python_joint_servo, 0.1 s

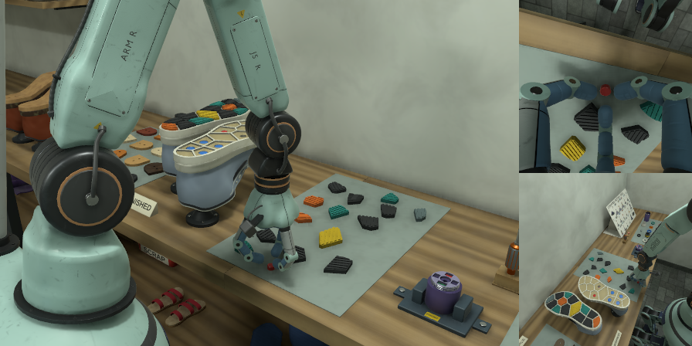R joints 15 9 143 9 18 -104, 254 -75 16, 0 0 -100, 17 98 0, 23, tips 0 -19 133, 17 9 132, -17 10 133. Torso joints 184. Base. Camera -301 -620 542, 63 66 -41, 72 -70 0
arm.servo_j([0.261, 0.164, 2.492, 0.166, 0.312, -1.810])
arm.gripper.move(0.023)
arm.move_thumb(0.000, -0.019, 0.133)
arm.move_index(0.017, 0.009, 0.132)
arm.move_middle(-0.017, 0.010, 0.133)
torso.move(0.184)
base.move(0.000, 0.000, 0.000)

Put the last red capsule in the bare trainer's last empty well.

arm.servo_j([0.260, 0.171, 2.492, 0.167, 0.305, -1.811])
arm.gripper.move(0.024)
arm.move_middle(-0.018, 0.010, 0.132)
